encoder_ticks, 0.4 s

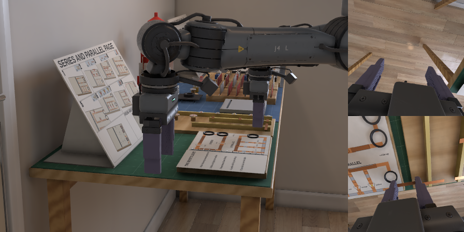R joints -23 4 -9 104 1 -81 10, 284 -206 58, 0 0 -100, -1 -100 0, 40. L joints 5 2 24 91 0 -97 -24, 429 419 146, 0 0 -100, 0 -100 0, 94. Torso joints 716. Base. Camera 214 1330 466, 20 -95 -25, -98 -20 0
1788,2090,1947,3236,2056,1123,2156,40,2105,2074,2320,3088,2048,944,1775,94,716,0,0,2048

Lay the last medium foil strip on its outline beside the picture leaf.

1844,2143,1715,3200,2161,1122,2287,38,2106,2074,2320,3088,2048,945,1775,94,716,0,0,2048
